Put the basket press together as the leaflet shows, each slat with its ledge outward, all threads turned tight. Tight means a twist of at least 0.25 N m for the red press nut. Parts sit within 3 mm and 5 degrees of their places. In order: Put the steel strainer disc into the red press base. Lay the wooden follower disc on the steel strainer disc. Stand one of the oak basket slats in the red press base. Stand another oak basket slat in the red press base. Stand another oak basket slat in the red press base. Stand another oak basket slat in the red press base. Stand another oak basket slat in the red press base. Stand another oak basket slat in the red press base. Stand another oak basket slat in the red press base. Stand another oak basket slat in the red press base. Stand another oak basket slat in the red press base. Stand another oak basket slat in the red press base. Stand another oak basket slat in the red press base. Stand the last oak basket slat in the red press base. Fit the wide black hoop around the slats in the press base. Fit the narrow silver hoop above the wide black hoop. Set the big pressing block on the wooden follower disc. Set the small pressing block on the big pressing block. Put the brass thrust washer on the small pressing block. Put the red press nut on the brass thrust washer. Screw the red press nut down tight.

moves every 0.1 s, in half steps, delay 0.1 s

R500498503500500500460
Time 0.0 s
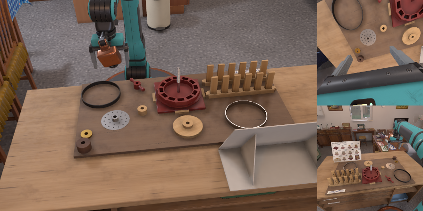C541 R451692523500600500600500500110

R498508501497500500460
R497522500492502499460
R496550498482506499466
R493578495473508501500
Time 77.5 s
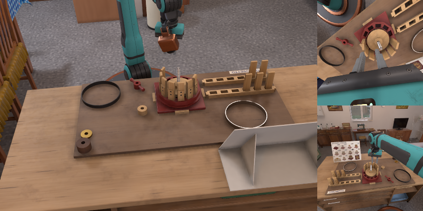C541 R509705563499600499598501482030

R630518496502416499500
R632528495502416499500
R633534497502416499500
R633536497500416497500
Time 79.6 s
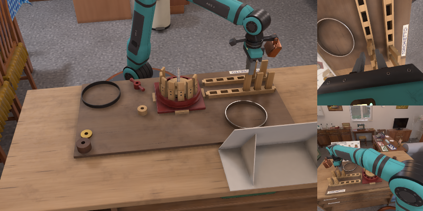C541 R592729558500600500490500600030

R497542500
R497554500
R498546501
R498530501
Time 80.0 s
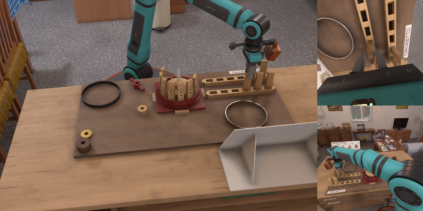C541 R592735558500600500491500600030

R498514501500500500470
hold
hold
hold
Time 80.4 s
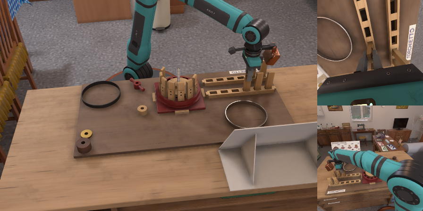C541 R592739558500600500491500600011

R498496501
R498484501
R500466503
R498436504
R497412502
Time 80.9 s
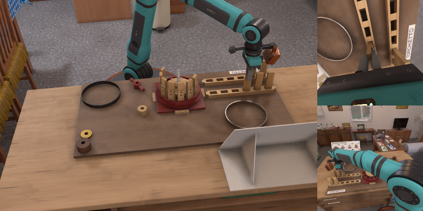C541 R592737558500600500491500600011

R490392503500506500500
R480384501500514500500
R460392501500530500500
R440412502500544500500
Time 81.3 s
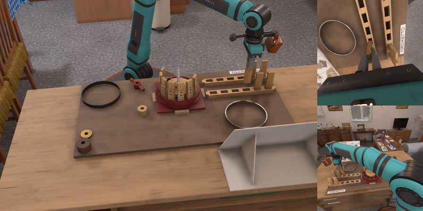C541 R591721558500600500494500600011

R417444502500560500500
R404474502500572500500
R395500499498580501500
R393514501498582501500
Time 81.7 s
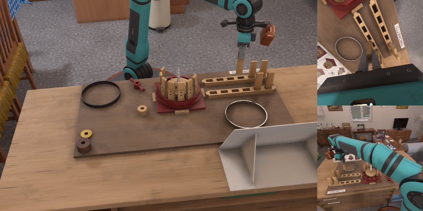C541 R579710558501600500525500597011

R393520501498582501500
R393522501500582500500
R393524501500582500500
R392524499500582500500
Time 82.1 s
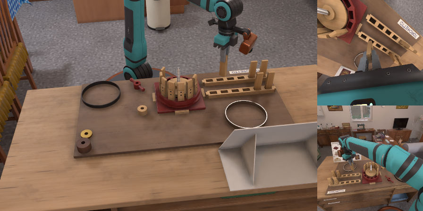C541 R561713558500600500568500574011

R396526501498580501500
R400530500498576501500
R416534500498564501500
R432536501500550500500
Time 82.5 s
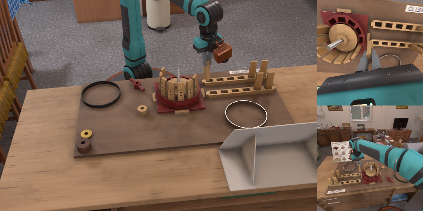C541 R544718558501600500594500534011

R456530502500532500500
R473522501501520502500
R488512502
R494504502
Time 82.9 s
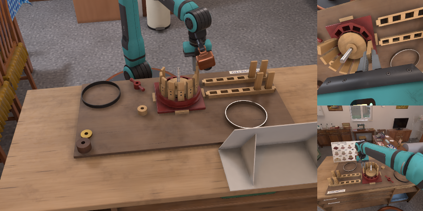C541 R535724558500600500599500511011

hold
hold
hold
hold
R498506501
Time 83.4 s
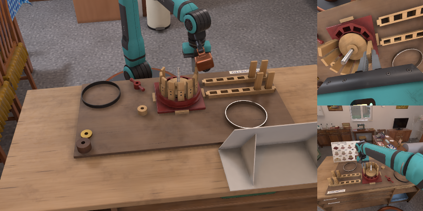C541 R534725558500600500600500509011

R499514498497500500500
R499524498
R500526500
R498528501
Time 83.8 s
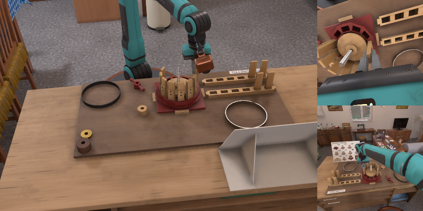C541 R534728557500600500600500509011

R498526501
R498516501
R498506501
hold
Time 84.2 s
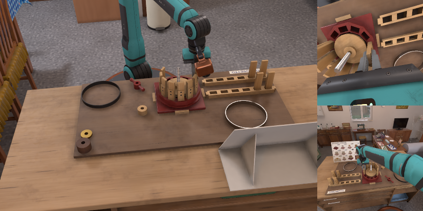C541 R534732557500600500600500509011

hold
R498500501500500500513
hold
hold
hold
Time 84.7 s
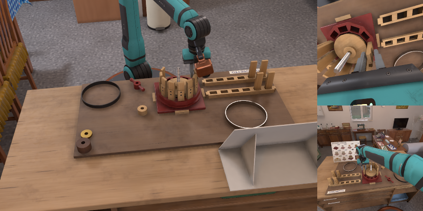C541 R534732557500600500600500509024

R498488504
R498474504
R498450501
R498420501
R505396503500504500500
